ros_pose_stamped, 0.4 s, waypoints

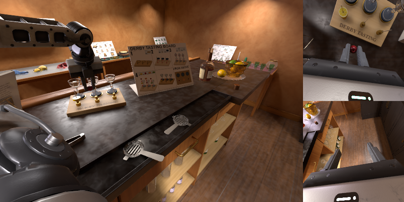R 530 -232 247, 84 12 -53, 14 -99 0, 76. L 254 624 156, 5 33 -94, 99 -17 0, 20. Base. Head 48 30. Camera 101 67 383, 58 64 -50, 74 -67 0
right_pose: {position: {x: 0.5299, y: -0.2323, z: 0.2467}, orientation: {x: -0.873, y: -0.060, z: -0.484, w: 0.034}}
right_gripper: {position: 0.0764}
left_pose: {position: {x: 0.2544, y: 0.6236, z: 0.1556}, orientation: {x: -0.754, y: -0.634, z: -0.130, w: 0.111}}
left_gripper: {position: 0.0200}
base: {forward: 0.0000, left: 0.0000, turn_left: 0.000}
head: {pan: 0.837, tilt: 0.523}

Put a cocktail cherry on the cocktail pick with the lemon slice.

right_pose: {position: {x: 0.5299, y: -0.2322, z: 0.2467}, orientation: {x: -0.873, y: -0.060, z: -0.484, w: 0.033}}
left_pose: {position: {x: 0.2156, y: 0.7173, z: 0.1495}, orientation: {x: -0.754, y: -0.634, z: -0.130, w: 0.111}}
left_gripper: {position: 0.0183}
head: {pan: 0.834, tilt: 0.523}
